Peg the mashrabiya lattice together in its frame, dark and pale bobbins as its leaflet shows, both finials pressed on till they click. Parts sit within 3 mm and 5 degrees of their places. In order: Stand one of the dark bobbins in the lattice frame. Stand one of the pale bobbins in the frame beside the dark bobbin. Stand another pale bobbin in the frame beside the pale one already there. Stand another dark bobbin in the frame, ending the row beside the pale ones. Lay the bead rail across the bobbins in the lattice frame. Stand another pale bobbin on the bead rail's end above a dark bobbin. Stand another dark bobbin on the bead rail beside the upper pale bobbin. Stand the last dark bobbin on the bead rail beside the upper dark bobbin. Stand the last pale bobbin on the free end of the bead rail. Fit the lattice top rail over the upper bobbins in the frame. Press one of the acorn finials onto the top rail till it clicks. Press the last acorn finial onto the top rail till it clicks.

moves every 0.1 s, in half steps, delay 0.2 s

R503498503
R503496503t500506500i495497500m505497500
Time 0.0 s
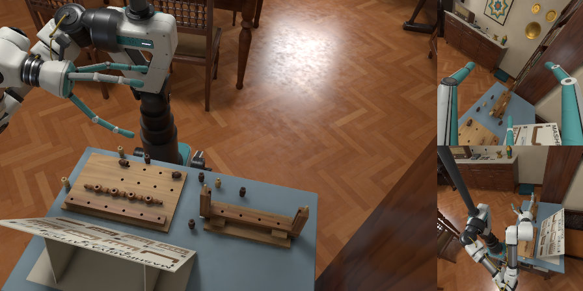C550 R457634392597525499499501400175t500404700i583548700m417548700e336686420

R503494503t500512500i490494500m510494500
Rt500512500i490494500m510494500
R504494501t500511500i491495500m509495500
Rt500511500i490495500m510495500
Rt500511500i491495500m509495500
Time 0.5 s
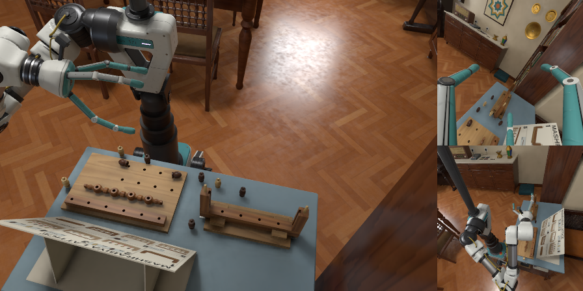C550 R457633392597525500499502400157t500415700i574542700m426542700e336686419

Rt500511500i491495500m509495500
Rt500511500i491494500m509494500
Rt500511500i491494500m509494500
Rt500511500i490494500m510494500
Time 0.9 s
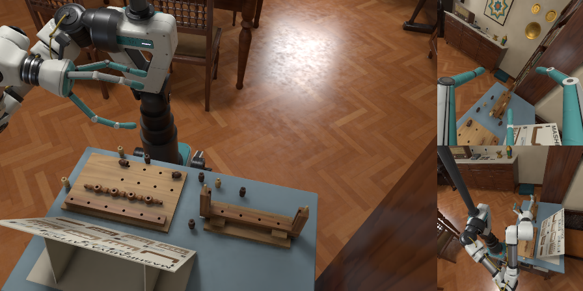C550 R457633392597525500499502400130t500429700i562536700m438536700e336685419

R504498504t500511500i490495500m510495500
Rt500511500i490495500m510495500
Rt500512500i490494500m510494500
R506498503t500512500i490494500m510494500
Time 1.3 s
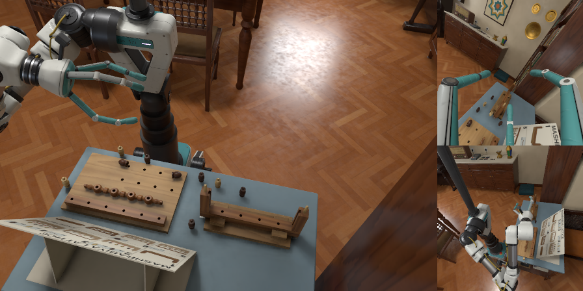C550 R457633392597525500499502400101t500444700i550529700m450529700e336685419

Rt500512500i490494500m510494500
Rt500512500i490494500m510494500
R503498503t500512500i489494500m511494500
Rt500513500i489494500m511494500
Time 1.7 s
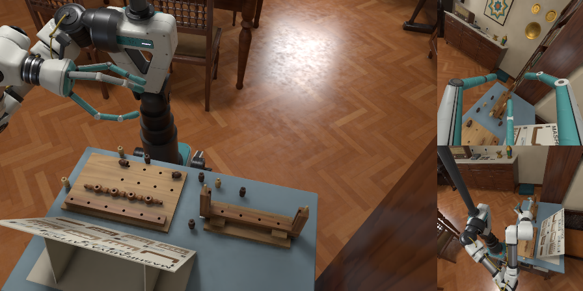C550 R457633392597525500499502400071t500460700i537522700m463522700e336685419

Rt500506500i489494500m511494500
Rt500506500i495497500m505497500 B499502500
Rt500501500 B497507500
Rt500508498i494496498m506496498 B493515500
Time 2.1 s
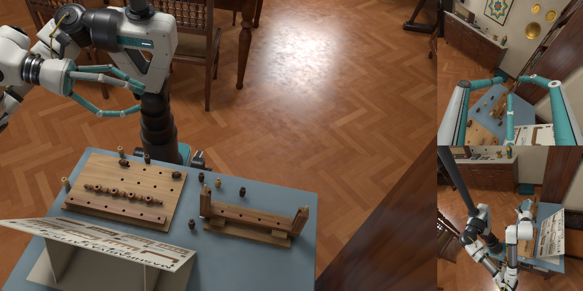C550 R457633392597525500499502400038t500475700i522513700m478513700e337685419

Rt500501500i498499500m502499500 B489523500
B486531500
Ri501501501m499501501 B483538500
Rt500499500 B480544500
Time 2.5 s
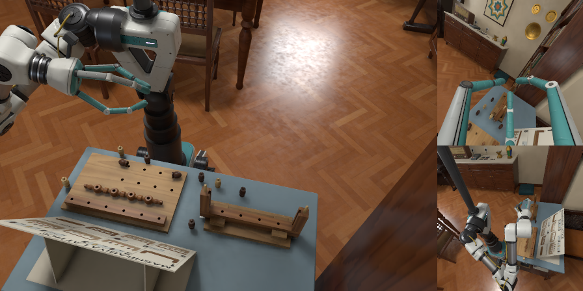C550 R462633394597525500499502400028t500481699i518510699m482510699e343685420

B477548500
B475553499
B473557499
B472560500
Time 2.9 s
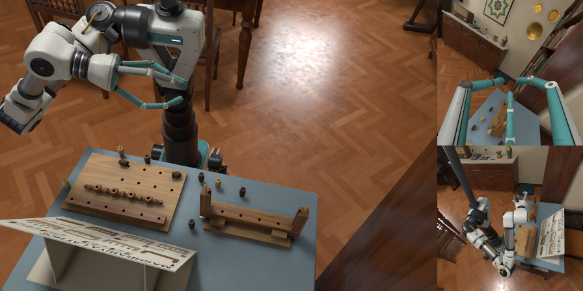C550 R484633399597525500499502400032t500478700i519511700m481511700e364685425

B471561500
B471562500
B471562500
B471562500
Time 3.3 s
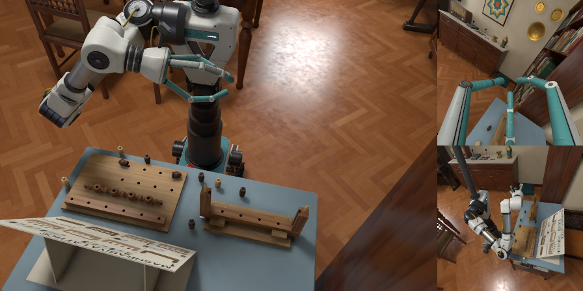C550 R512633407597526499499502400032t500478700i519511700m481511700e391685433

B472560500
B474556500
B476551500
B478546500
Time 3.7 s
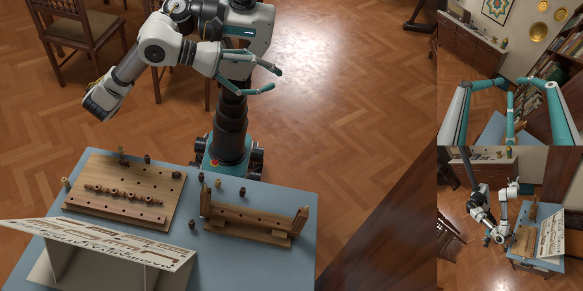C550 R541633415597526499499502400032t500478700i519511700m481511700e420685442

B481541500
B484535499
B487528499
B491521500
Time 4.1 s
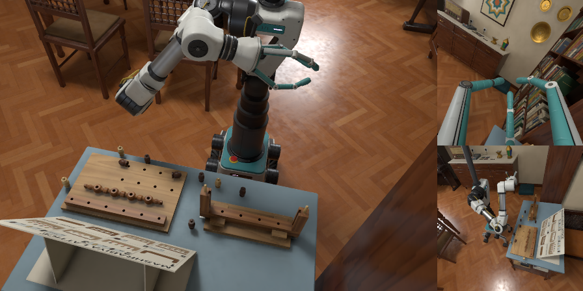C550 R563633421597526499499502400032t500478700i519511700m481511700e441685448

B495513500
hold
hold
hold
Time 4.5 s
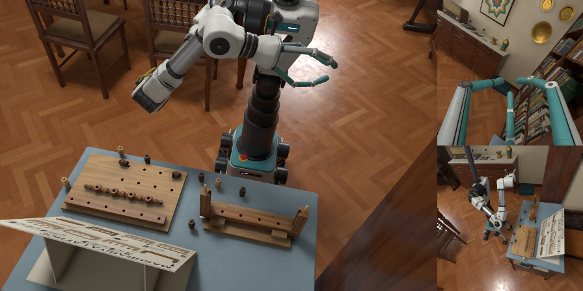C550 R574633423597526499499502400032t500478700i519511700m481511700e452686451

B500501500
R503498497497502500500
R505500489496506499500
R501502476493510499500
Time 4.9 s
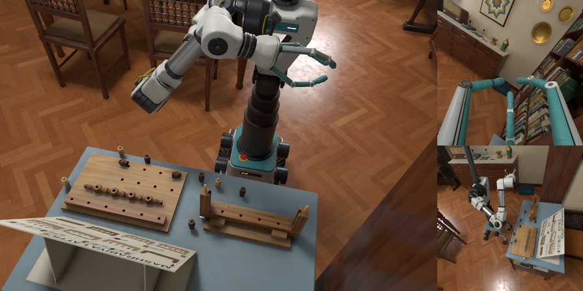C550 R572633424597525499499502400032t500478700i519511700m481511700e452686451

R492502465489514497500e481504517
R483502454486518498500e475502523
R476502444480522498500e468502531
R470502436474528498500e464506535
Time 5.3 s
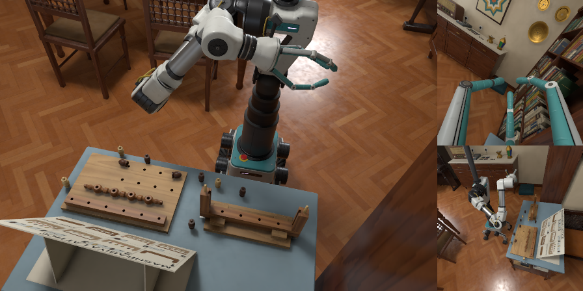C550 R572633420597524494494498400032t500478700i519511700m481511700e451686452

R463502429469530498500e460506539
R451500423465534499500e457506545
R441498422458536501500e453504552
R433496425452538504500e451504558
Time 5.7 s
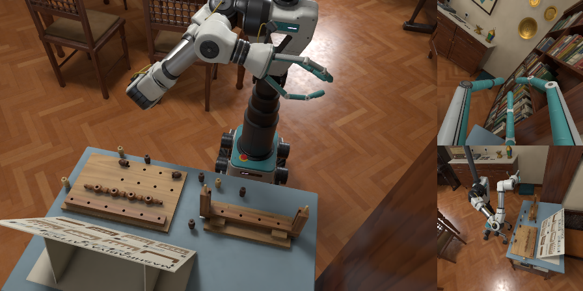C550 R567634408595521478480486403032t500478700i519511700m481511700e446686456

R426492430446538507500e448502564
R421488438442538511500e447500568
R417486448438536516500e447496573
R418482464433536521500e445492578
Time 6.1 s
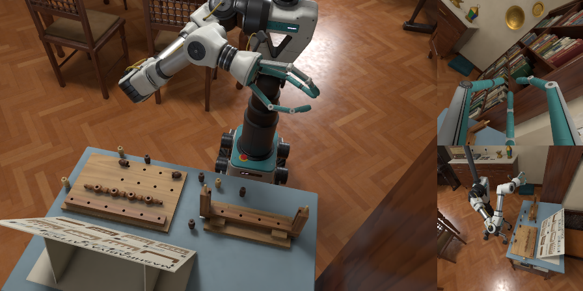C550 R556633394588514454462462416032t500478700i519511700m481511700e438686465

R422478481427532527500e446488583
R431476500423528534500e447484588
R444470518418524540500e450482588
R461460535411520548500e457478580
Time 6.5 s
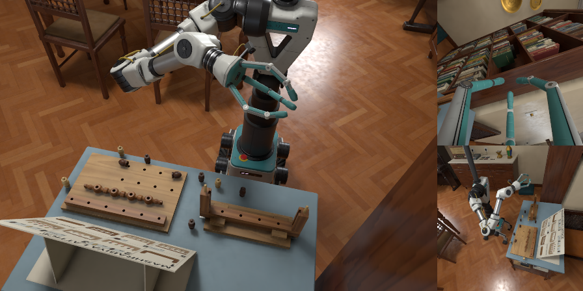C550 R539629384574500433454427449032t500478700i519511700m481511700e428684480

R483446550401514552500e465478566
R504430565388510559500e477482547
R526420577379508567500e485486527
R545422589369508571500e493490510
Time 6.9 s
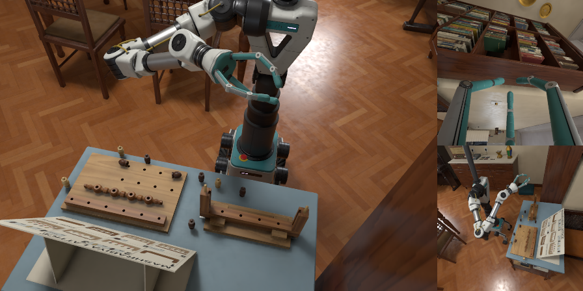C550 R532622388569486429471405491032t500478700i519511700m481511700e423681488

R560438599363506577500
R572468604361506580500
R579500603361506583500
R582534600365504584500
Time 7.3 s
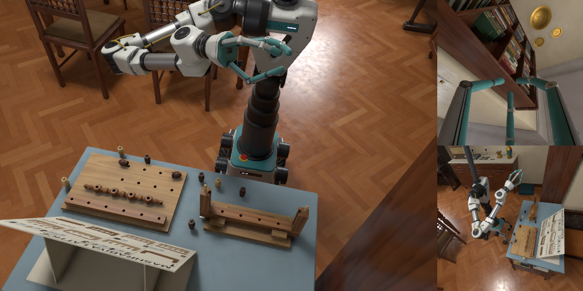C550 R537609403575467443508419558032t500478700i519511700m481511700e421678490

R581568588368502587500e503498491
R575598574372500588500e504498490
R565626554376498589500
R553648534381496591500
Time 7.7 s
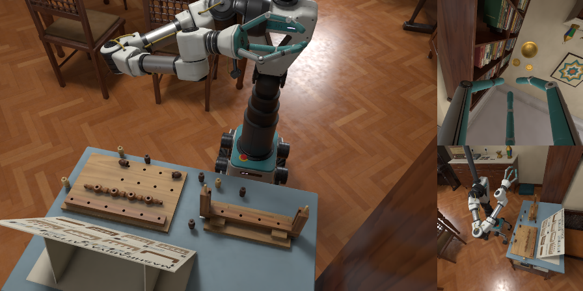C550 R551612421589471466534493594032t500478700i519511700m481511700e421677489

R536662515388494592500
R518670498393490592500e501494490
R498672479403490590500e503494491
R479668464412488590500e503494491
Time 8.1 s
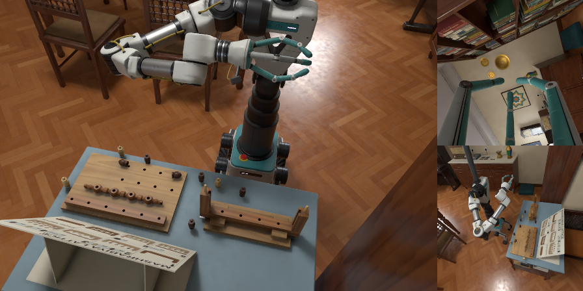C550 R560637429597499478517567572032t500478700i519511700m481511700e422676486

R463660451420488590500e498490493
R451648445429488587500e501488493
R438634438437488584500e501490493
R429618435445490578500e500490494
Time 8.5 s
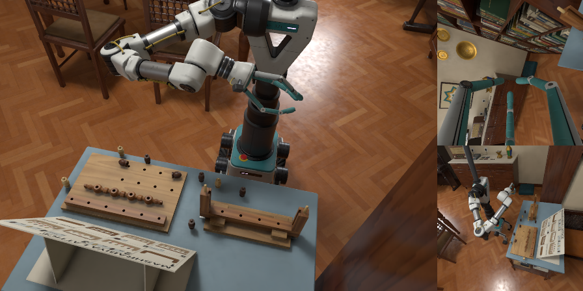C550 R558667424590534475472592527032t500478700i519511700m481511700e422675485

R425604437452490573500e500490494
R424590441461492567500e498492496
R425574445466492562500e500492497
R428558451472494556500e500492497
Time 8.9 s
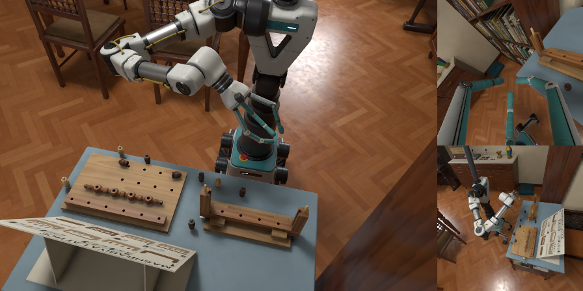C550 R545690412571560464434575495032t500478700i519511700m481511700e423674483

R435546458479494549500e500494497
R444536466483496541500e499496499
R455526471487498531500
R467518480491498524500
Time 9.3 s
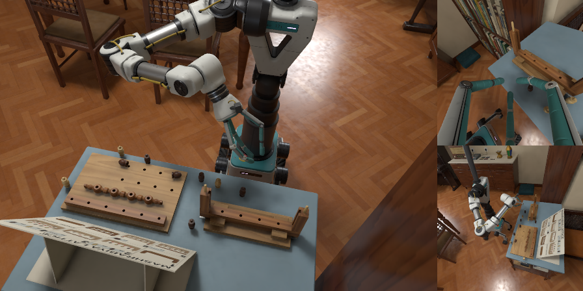C550 R532702403551573455415548480032t500478700i519511700m481511700e423673482

R478510488493500516500
hold
hold
hold
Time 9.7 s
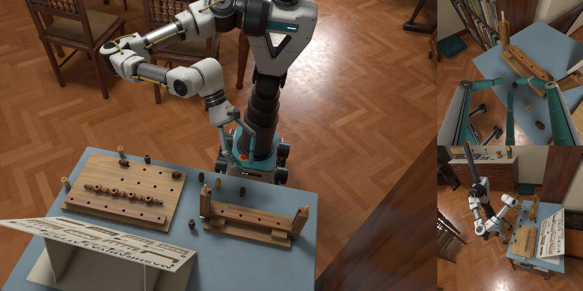C550 R524706399541577451409533476032t500478700i519511700m481511700e423673481

hold
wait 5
R504514498
R503532494
R503560489
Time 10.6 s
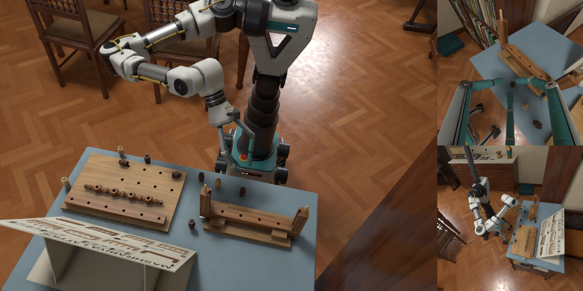C550 R524707398540577450408532476032t500478700i519511700m481511700e423672481

R502580486
R505592483
R507590481
R512576478
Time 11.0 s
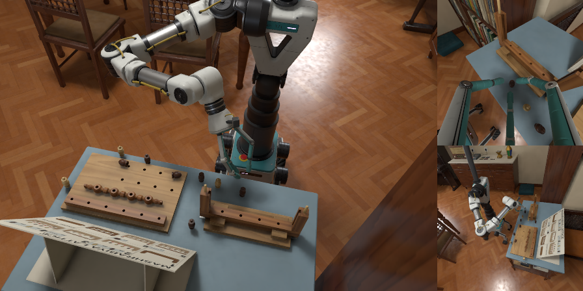C550 R524715397540577450408532477032t500478700i519511700m481511700e424676482

R515558478
R515536484
R511522488
hold
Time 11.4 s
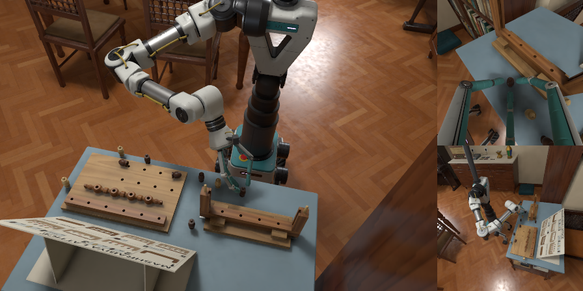C550 R525728393540577450408532476032t500478700i519511700m481511700e426682482

hold
hold
Rt500503500i497498500m503498500
Rt500505500i495497500m505497500
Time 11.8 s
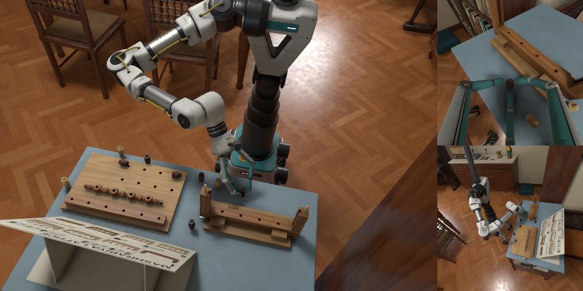C550 R526731391540577450408532476032t500478700i519511700m481511700e427684481

Rt500505500
Rt500505500i495497500m505497500
Rt500505500i495497500m505497500
Rt500505500i495497500m505497500
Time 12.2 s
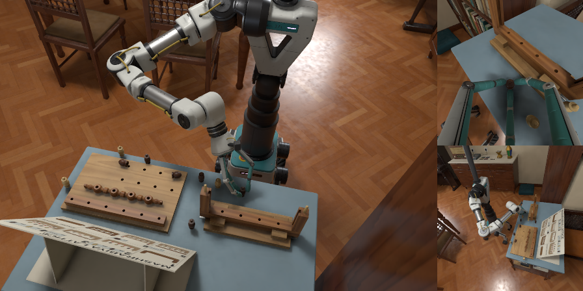C550 R526731391540577450408532476021t500483700i515509700m485509700e427684481

Rt500504499i495497498m505497498
Rt500507497i489494495m510494495
Rt500511495i485491493m515491493
hold
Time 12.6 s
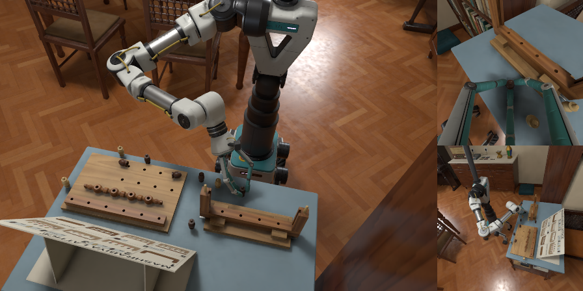C550 R526731391540577450408532476018t500485700i513508700m487508700e427684481

hold
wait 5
R501494501
R501490501
R501476501
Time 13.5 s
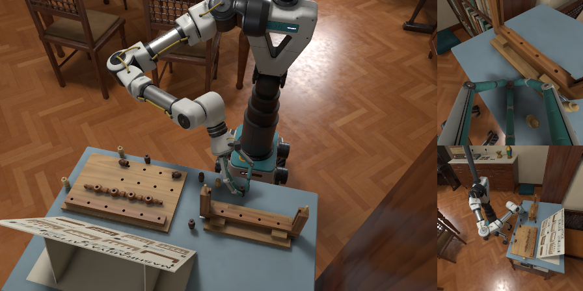C550 R526731391540577450408532476016t500486699i512507699m488507699e427684481

R504462498501498501500
R511440491
R522422480503496503500
R536412462504496504500
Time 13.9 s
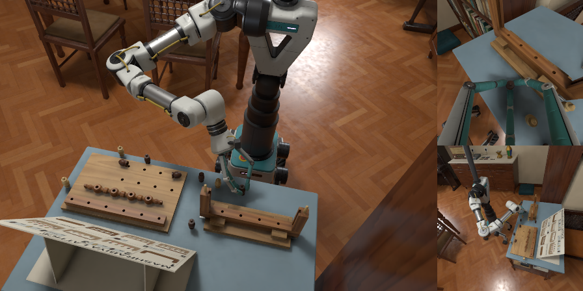C550 R526728391540577450408532476016t500486699i512507699m488507699e427683480

R550410445506494506500
R563422428507494507500
R573436418507492507500
R580458410507492507500
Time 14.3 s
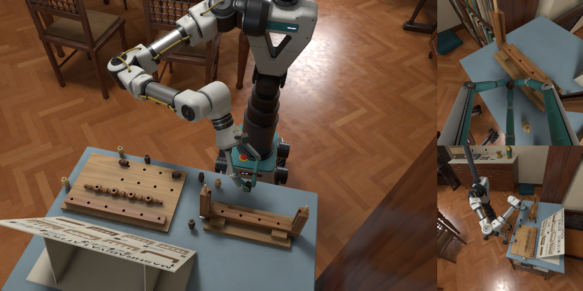C550 R530716386539579453408531475016t500486699i512507699m488507699e432679470

R580478410506494506500
R573506418506494506500
R561526431503494506500
R544538451503496506500
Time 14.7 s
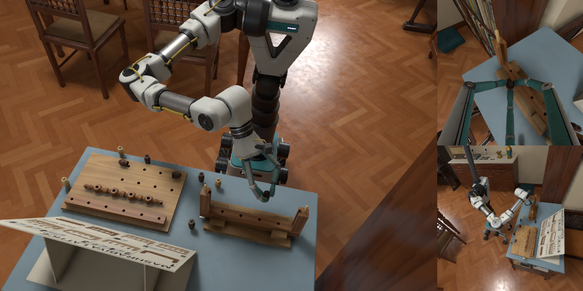C550 R544708370538583459408529472016t500486699i512507699m488507699e450674449

R528538471
R515528487
R507516496
hold
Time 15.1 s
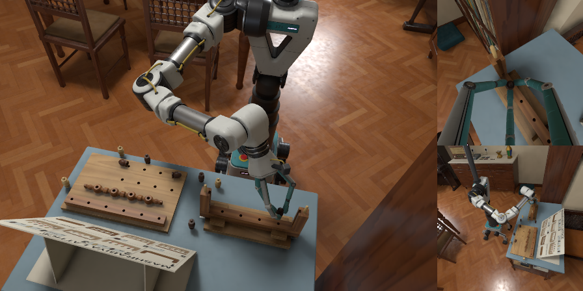C550 R550714362537585462408527471016t500486699i512507699m488507699e456675444

Rt500509497m514492494
hold
hold
R501498501
